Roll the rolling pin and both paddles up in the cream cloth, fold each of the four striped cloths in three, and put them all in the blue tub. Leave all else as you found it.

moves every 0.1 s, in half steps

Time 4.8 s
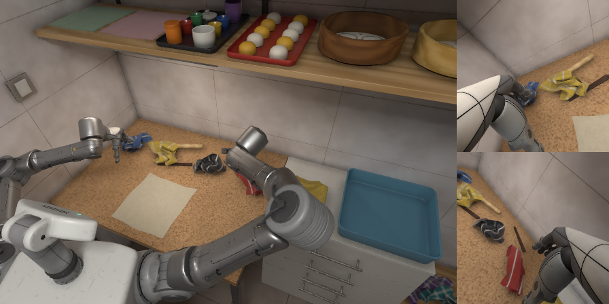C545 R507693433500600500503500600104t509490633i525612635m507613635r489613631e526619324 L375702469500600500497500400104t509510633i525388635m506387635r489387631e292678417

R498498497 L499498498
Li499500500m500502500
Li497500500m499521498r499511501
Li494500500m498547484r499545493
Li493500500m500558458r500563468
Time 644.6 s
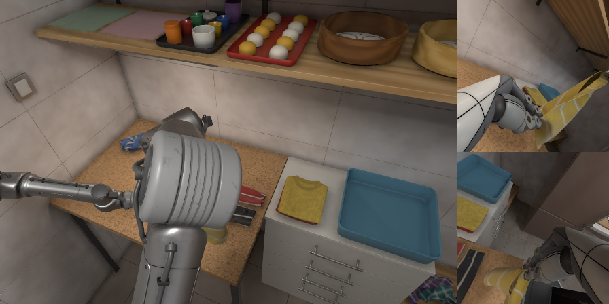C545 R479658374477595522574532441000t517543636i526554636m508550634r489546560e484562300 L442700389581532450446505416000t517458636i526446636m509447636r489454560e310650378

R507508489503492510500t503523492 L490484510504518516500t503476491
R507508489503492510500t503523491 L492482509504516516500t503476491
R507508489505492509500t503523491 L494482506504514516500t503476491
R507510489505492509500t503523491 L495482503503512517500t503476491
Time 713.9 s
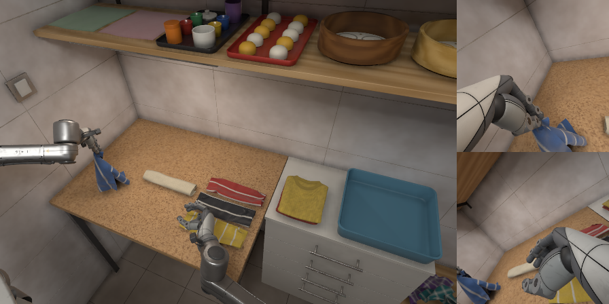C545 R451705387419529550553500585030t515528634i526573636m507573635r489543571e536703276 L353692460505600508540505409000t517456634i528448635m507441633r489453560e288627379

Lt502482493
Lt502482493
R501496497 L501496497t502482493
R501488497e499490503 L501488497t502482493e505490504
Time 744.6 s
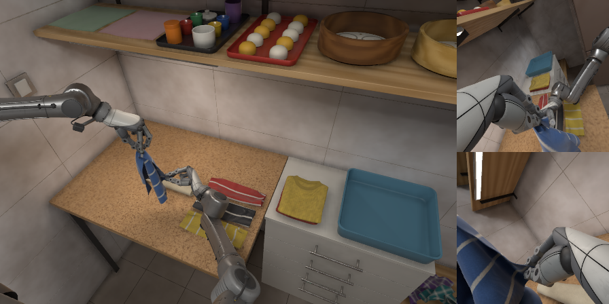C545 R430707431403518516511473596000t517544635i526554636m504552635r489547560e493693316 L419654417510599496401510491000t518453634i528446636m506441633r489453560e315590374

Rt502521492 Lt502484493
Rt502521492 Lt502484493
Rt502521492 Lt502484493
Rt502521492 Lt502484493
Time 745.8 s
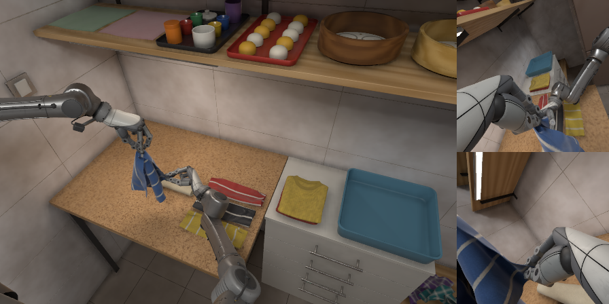C545 R430707431403518516511473596000t517544635i526554636m504552635r489547560e493693316 L419654417510599496401510491000t518453634i528446636m506441633r489453560e315590374

Rt502521492 Lt502483494
Rt502521492 Lt502484493
Rt502521492 Lt502484493
Rt502521492 Lt502484493
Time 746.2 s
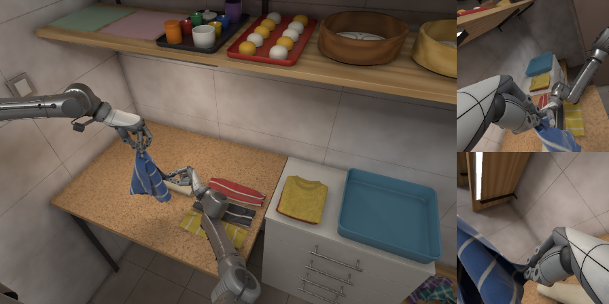C545 R430707431403518516511473596000t517544635i526554636m504552635r489547560e493693316 L419654417510599496401510491000t518453634i528446636m506441633r489453560e315590374

Rt502521492 Lt502484493
Rt502521492 Lt502484494
Rt502521492 Lt502483494
Rt502521492 Lt502483494
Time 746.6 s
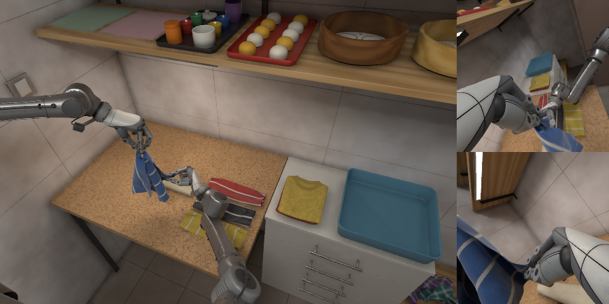C545 R430707431403518516511473596000t517544635i526554636m504552635r489547560e493693316 L419654417510599496401510491000t518453634i528446636m506441633r489453560e315590374

Rt502521492 Lt502484493
Rt502521492 Lt502484493
Rt502521492 Lt502484493
Rt502521492 Lt502484494
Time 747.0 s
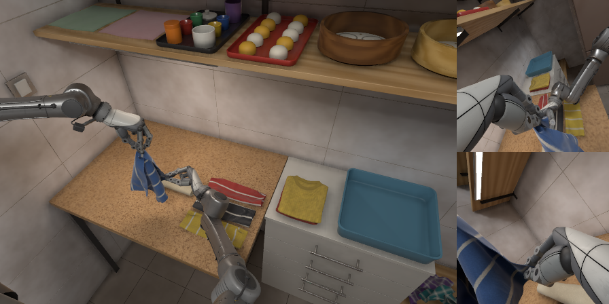C545 R430707431403518516511473596000t517544635i526554636m504552635r489547560e493693316 L419654417510599496401510491000t518453634i528446636m506441633r489453560e315590374

Rt502521492 Lt502484494
Rt502521492 Lt502484494
Rt502521492 Lt502484493
Rt502521492 Lt502484493
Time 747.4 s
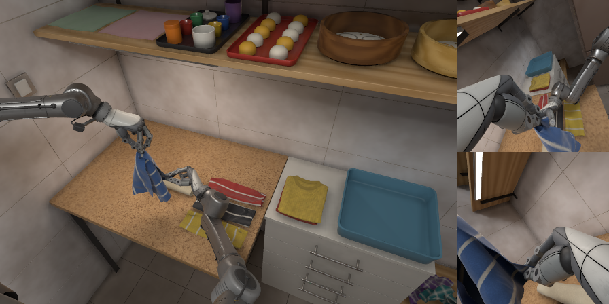C545 R430707431403518516511473596000t517544635i526554636m504552635r489547560e493693316 L419654417510599496401510491000t518453634i528446636m506441633r489453560e315590374

Rt502521492 Lt502484493
Rt502521492 Lt502483494
Rt502521492 Lt502483494
Rt502521492 Lt502483494
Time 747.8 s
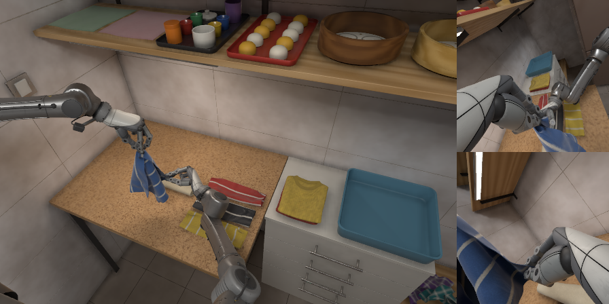C545 R430707431403518516511473596000t517544635i526554636m504552635r489547560e493693316 L419654417510599496401510491000t518453634i528446636m506441633r489453560e315590374

Rt502521492 Lt502484493
Rt502521492 Lt502484493
Rt502521492 Lt502484493
Rt502521492 Lt502484493
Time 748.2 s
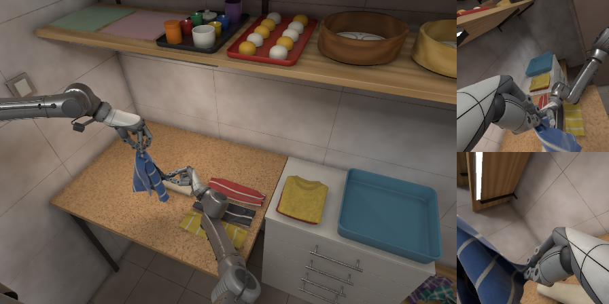C545 R430707431403518516511473596000t517544635i526554636m504552635r489547560e493693316 L419654417510599496401510491000t518453634i528446636m506441633r489453560e315590374

Rt502521492 Lt502483494
Rt502521492 Lt502483494
Rt502521492 Lt502483494
Rt502521492 Lt502484493
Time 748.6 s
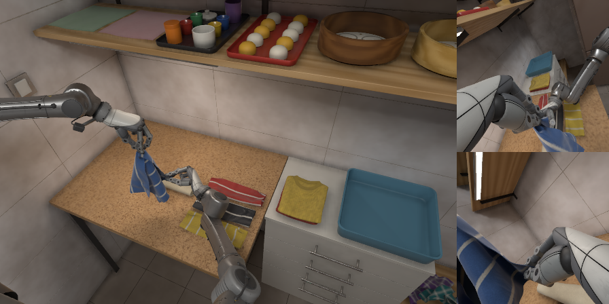C545 R430707431403518516511473596000t517544635i526554636m504552635r489547560e493693316 L419654417510599496401510491000t518453634i528445636m506441633r489453560e315590374

Rt502521492 Lt502484493
Rt502521492 Lt502484493
Rt502521492 Lt502484493
Rt502521492 Lt502484494
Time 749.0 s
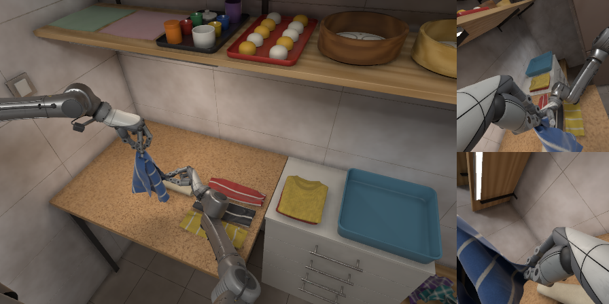C545 R430707431403518516511473596000t517544635i526554636m504552635r489547560e493693316 L419654417510599496401510491000t518453634i528446636m506441633r489453560e315590374

Rt502521492 Lt502483494
Rt502521492 Lt502483494
Rt502521492 Lt502484493
Rt502521492 Lt502484493
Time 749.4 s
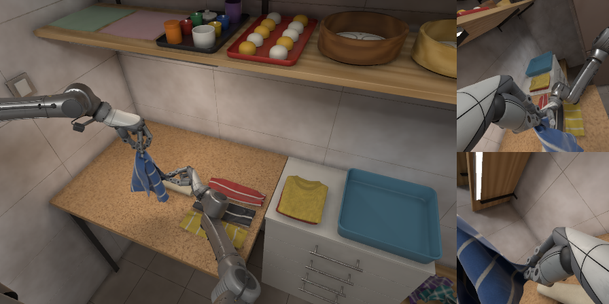C545 R430707431403518516511473596000t517544635i526554636m504552635r489547560e493693316 L419654417510599496401510491000t518453634i528446636m506441633r489453560e315590374

Rt502521492 Lt502484493
Rt502521492 Lt502484494
Rt502521492 Lt502484494
Rt502521492 Lt502484494
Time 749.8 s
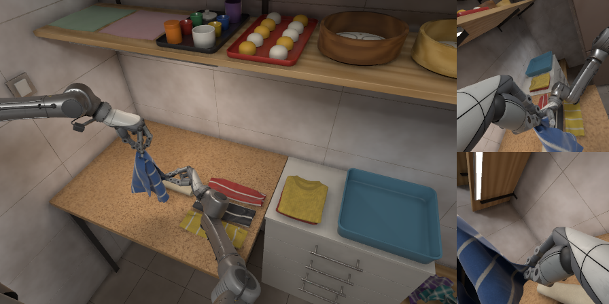C545 R430707431403518516511473596000t517544635i526554636m504552635r489547560e493693316 L419654417510599496401510491000t518453634i528446636m506441633r489453560e315590374

Rt502521492 Lt502484493
R503496494499502498500t502521492 L496498498t502484493
R505492488497504495500t502521492 L489502501500498500500t502484493
R509488479495506491500t502521492 L480504505497494499500t502483494
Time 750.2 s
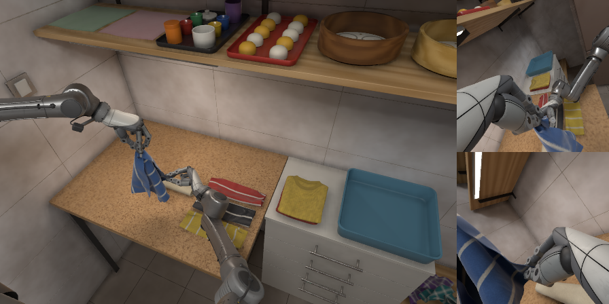C545 R431707430404521518512474596000t517544635i526554636m504552635r489547560e495693314 L418654418510599496401510490000t518453634i528446636m506441633r489453560e315591373

R512484473496508489500t502521492 L471508505496492500500t502483494
R514480469494510485500t502521492 L465510506496492500500t502483494
R513476465492512482500t502521492 L459512509496490500500t502484493
R510474465491512480500t502521493 L458512510496490500500t502484493
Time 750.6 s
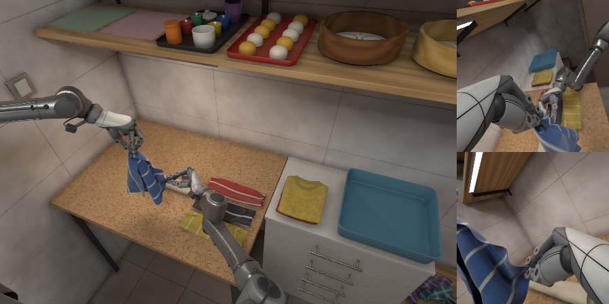C545 R434703424409533524517477596000t517544635i526554636m504552635r489547560e508692309 L410657420511599493402510483000t518453634i528446636m506441633r489453560e310592371

R505476465491512480500t502521493 L457514509495488498500t502484493
R502474467491510480500t502520492 L458514508495488498500t502483493
R497474470491508480500t502520492 L457514506495488498500t502483494e484502488
R493472472492508477500t502520492 L459514505495488498500t502483494e484504488
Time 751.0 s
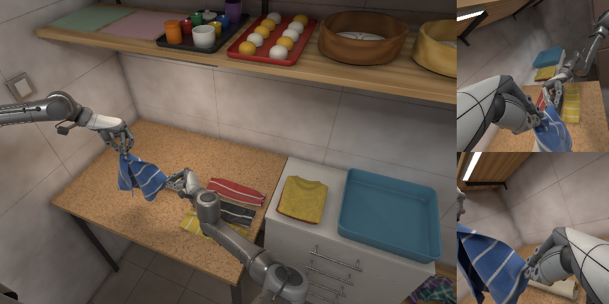C545 R434699419417547528522481596000t517544635i526555636m504552635r489547560e522679310 L401660422513599490404510474000t518453634i528446636m506441633r489453560e305594368

R491472473492508477500t502520492 L459512505495488498500t502483494e481508488
R490470471492508477500t502520492 L459514500495488498500t502483493e481510488
R489470472492508477500t502520492 L459514500494486497500t502483493
R489470472491508475500t502520493 L461516499494486497500t502483493
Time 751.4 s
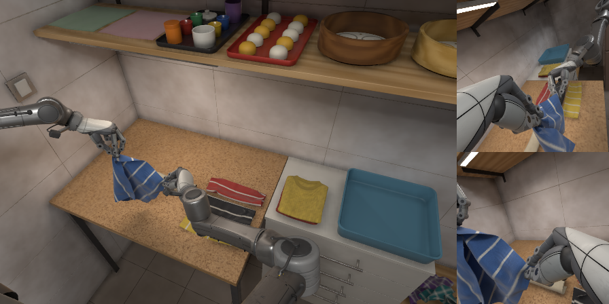C545 R432695414426560530525482595000t517544635i526555636m504552635r489547560e529659317 L393663423516598487407511466000t518453634i528446636m506441633r489453560e300596364

R489470472491506475500t502520493e496384541 L461516499494486497500t502483493
R489470472491506475500t502520493e486386540 L461516497494486497500t502483493
R487470473491506475500t502520492e480398534 L465514495495488496500t502483493
R487474473491506475500t502520492e472408532 L468516495495488496500t502483493
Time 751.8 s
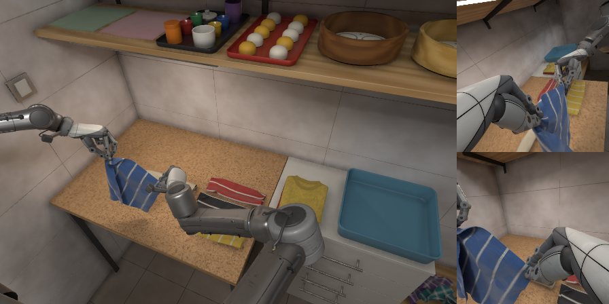C545 R430690409439573530527484595000t517545635i526555636m504552635r489547560e528637324 L385667423520597485411512457000t518453634i528446636m506441633r489453560e295597360

R485476474491506475500t502520492 L469518494495488496500t502483493
R484478477491506475500t502520492 L472518495495488496500t502483493
R483480478489506476500t502520493m501492496 L473520492496488498500t502483493
R483478478489506476500t502520493 L475518493496488498500t502483493
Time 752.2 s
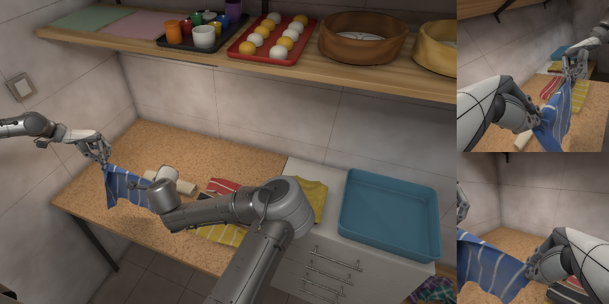C545 R427686404455585526529486595000t517545635i526555636m505552635r489547560e520620330 L379672422525595483416513448000t518453634i528446636m506441633r489453560e291598356

R480478477491506475500t502520493 L476518490495490496500t502483493
R478480478491506475500t502520492e435426523 L476518490497490495500t502483493
R477482481491506475500t502520492 L479520491497490495500t502483493
R477482481491506475500t502520492 L479520491498490497500t502483493
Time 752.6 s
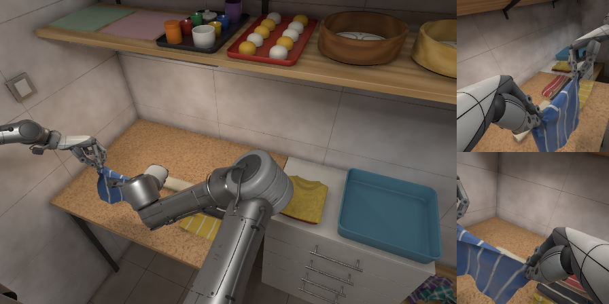C545 R424683400471593522531487594000t517545635i526555636m505552635r489547560e509606334 L374676421530594482420514442000t518454634i528446636m506441633r489453560e288599353

R478484482492506477500t502520492 L483518491498490497500t502483493
R480488486492506482500t502520492 L488514491498492497500t502483493
R485490490494504485500t502520492 L491512492t502483493
R491492492497502490500t502520492 L494508494499496498500t502483493
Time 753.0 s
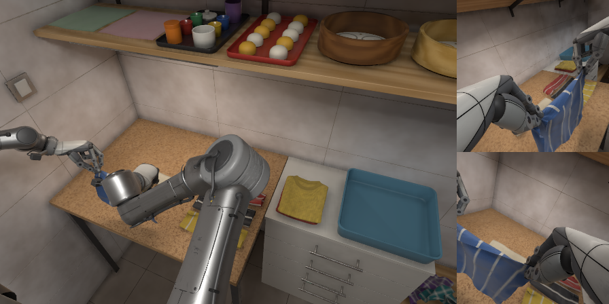C545 R420681398483597518532488594000t517545635i526555636m505552635r489547560e497597337 L371679420532593483423515438000t518454634i528446636m506441633r489453560e287600351

Rt502520492 Lt502483493
R502496495499500498500t502520492 Lt502482493
Rt502520492 Lt502482493
Rt502520493 Lt502482493
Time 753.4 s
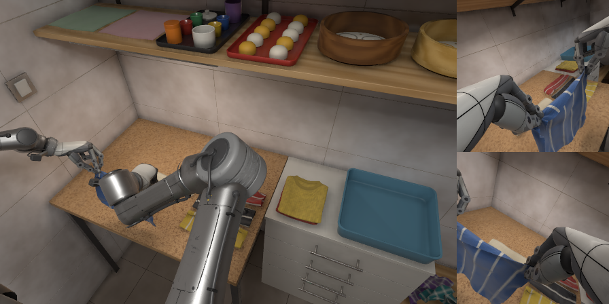C545 R420680397485597517532488594000t517545635i526555636m505552635r489547560e496596337 L371680420533593483424515437000t518454634i528446636m506442633r489453560e287600351

Rt502520493 Lt502482493
Rt502520492 Lt502482493
Rt502520492 Lt502482493
Rt502520492 Lt502482493
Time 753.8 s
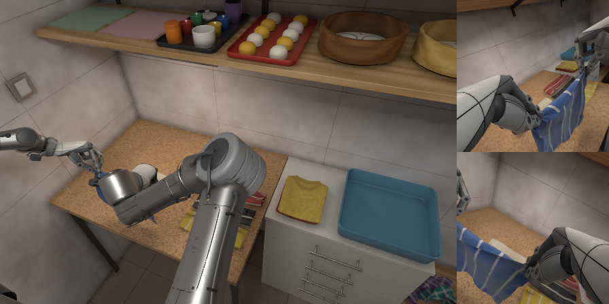C545 R420680397485597517532488594000t517545635i526555636m505552635r489547560e496596337 L371680420533593483424515437000t518454634i528446636m506442633r489453560e287600351

Rt502520492 Lt502482493
Rt502520492 Lt502482493
Rt502520492 Lt502482493
Rt502520492 Lt502482493
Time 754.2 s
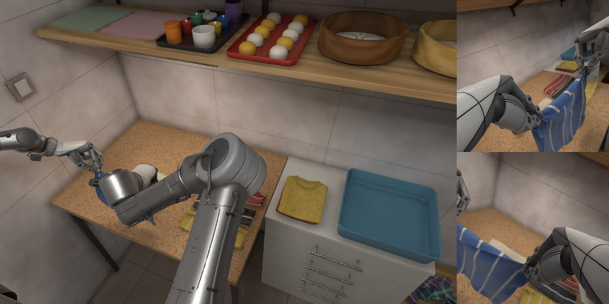C545 R420680397485597517532488594000t517545635i526555636m505552635r489547560e496596337 L371680420533593483424515437000t518454634i528446636m506442633r489453560e287600351

Rt502520492 Lt502482493
Rt502520493 Lt502482493
Rt502520493 Lt502482493
Rt502520492 Lt502482493
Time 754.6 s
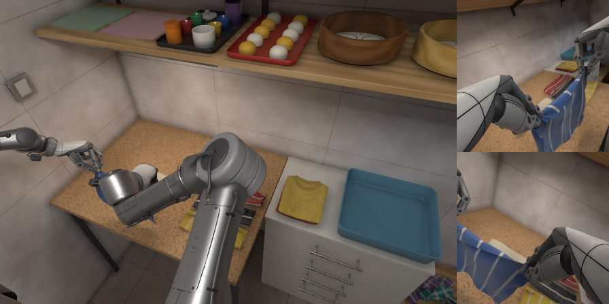C545 R420680397485597517532488594000t517545635i526556636m505552635r489547560e496596337 L371680420533593483424515437000t518454634i528446636m506442633r489453560e287600351

Rt502520492 Lt502482493
Rt502520492 Lt502482493
Rt502520492 Lt502482493
Rt502520492 Lt502482493
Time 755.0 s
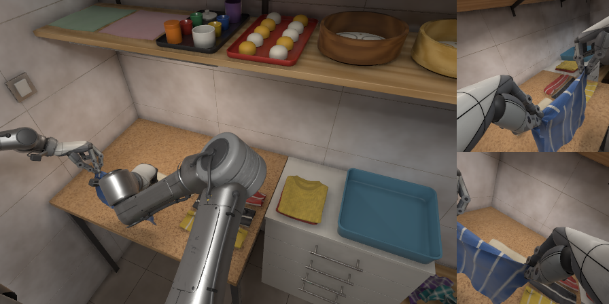C545 R420680397485597517532488594000t517545635i526555636m505552635r489547560e496596337 L371680420533593483424515437000t518454634i528446636m506442633r489453560e287600351

Rt502520492 Lt502482493
Rt502520492 Lt502482493
Rt502520492 Lt502482493
Rt502520493 Lt502482493
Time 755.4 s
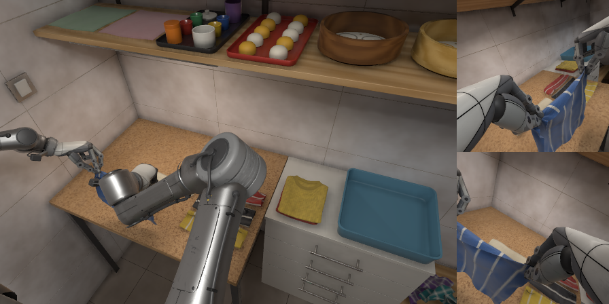C545 R420680397485597517532488594000t517545635i526555636m505552635r489547560e496596337 L371680420533593483424515437000t518454634i528446636m506442633r489453560e287600351

Rt502520493 Lt502482493
Rt502520492 Lt502482493
Rt502520492 Lt502482493
Rt502520492 Lt502482493
Rt502520492 Lt502482493
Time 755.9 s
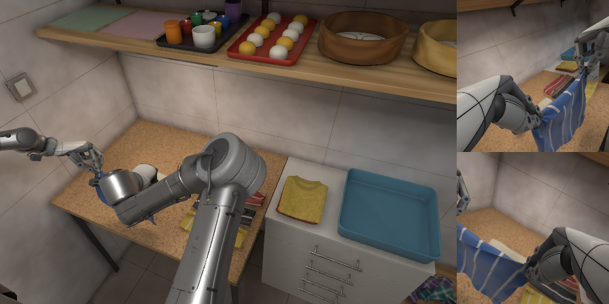C545 R420680397485597517532488594000t517545635i526555636m505552635r489547560e496596337 L371680420533593483424515437000t518454634i528446636m506442633r489453560e287600351

Rt502520492 Lt502482493
R501500497t502520492 L500500496t502482493
R498502497t502520492 L499504494t502482493
R496506493t502520492 L498512492501500502500t502482493
R494508490t502520493 L496518489499500503500t502482493
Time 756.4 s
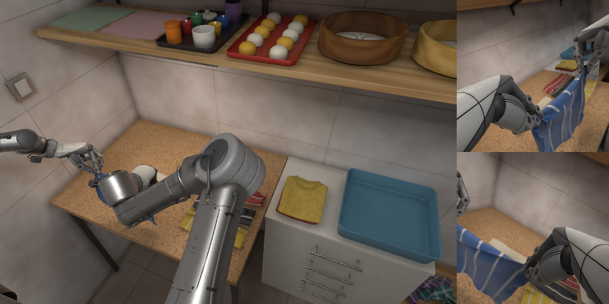C545 R419681397485597517532488594000t517545635i526555636m505552635r489547560e495597337 L371681420532593483424515437000t518454634i528446636m506442633r489453560e286601351

R493510488t502520493 L496522489499500503500t502482493
R492510486499500498500t502520492e482504505 L494522490t502482493
R491510489t502520492e482502505 L494522490501500502500t502482493
R491510489t502520492 L493522488499500503500t502483493
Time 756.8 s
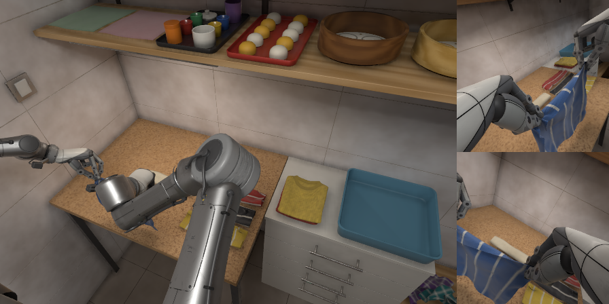C545 R417684395486598517532488594000t517545635i526555636m505552635r489547560e493597338 L369687418531593482423514437000t518454634i528446636m506442633r489453560e286602351

R493510488502500499500t502520492 L496522489499500503500t502483493
R493512488t502520492 L496522489t502482493
R494508490t502520492 L497520490502500503500t502482493
R495506491499500498500t502520492 L496514493t502482493
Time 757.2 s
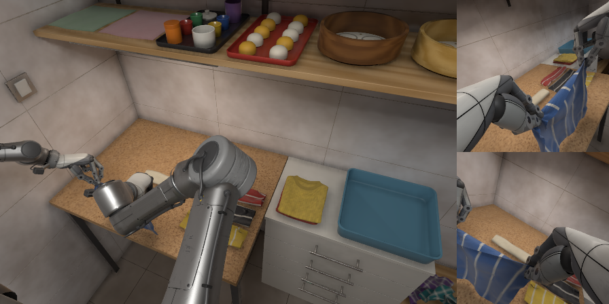C545 R416686393486597518532488594000t517545635i526555636m505552635r489547560e491599339 L368692416530594482423512437000t518454634i528446636m506442633r489453560e286603352

Rt502520492 L499506494t502483493
Rt502520493 Lt502483493
Rt502520493 Lt502483493
Rt502520492 Lt502482493
Rt502520492 Lt502482493
